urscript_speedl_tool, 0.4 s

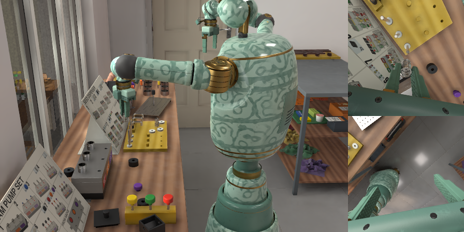R 191 443 2071, 0 100 0, 51 0 86, 110. L -222 637 1614, 0 100 0, 67 0 -74, 21. Base. Camera 807, 0 37 93, 100 0 0

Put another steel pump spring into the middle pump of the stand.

speedl(in_tool([0.000, 0.000, 0.000, 0.00, 0.00, 0.00]), a=5) # right
rq_move(0) # right
speedl(in_tool([-0.214, 0.084, -0.008, 0.00, -0.01, -0.03]), a=5) # left
rq_move(255) # left
set_base([0.000, 0.000, 0.000])
